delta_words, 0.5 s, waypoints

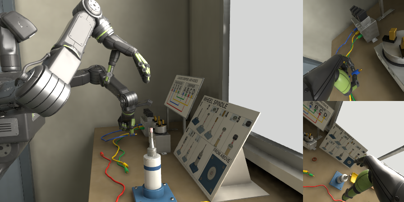R -79 50 786, 0 100 0, 98 0 20, 96, tips 15 -12 123, 21 106 124, 4 106 125, -13 107 122, -28 104 102. L -118 366 1246, 2 100 -8, 29 -8 -95, 2, tips 20 -33 107, 21 -57 109, 6 -45 62, -10 -43 56, -22 -42 51. Base. Camera 418, 0 15 99, 100 3 0

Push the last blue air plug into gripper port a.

R right 0 tipaway 0 L right 29 down 11 away 10 cw 2 tipleft 1 close 2t501488493i500511493m500501501r500500500l501501500 B500500500
